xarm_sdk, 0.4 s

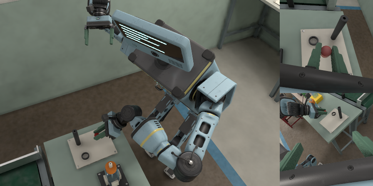R 316 -279 366, 52 60 -60, 68 -72 -13, 110. L 546 -5 119, 64 -41 -64, -54 -84 1, 22. Base. Camera 822 595 1109, -44 -50 -74, -76 65 1
right.set_servo_cartesian([315.8, -278.8, 365.8, -167.7, -52.1, 33.6])
right.set_gripper_position(850)
left.set_servo_cartesian([546.0, -4.8, 119.5, 179.5, -49.8, -32.1])
left.set_gripper_position(170)
base.move(0.0, 0.0, 0.0)

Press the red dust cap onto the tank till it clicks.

right.set_servo_cartesian([315.8, -278.9, 365.8, -167.8, -52.0, 33.6])
left.set_servo_cartesian([551.4, 79.6, 166.9, 179.4, -49.9, -23.2])
left.set_gripper_position(2)
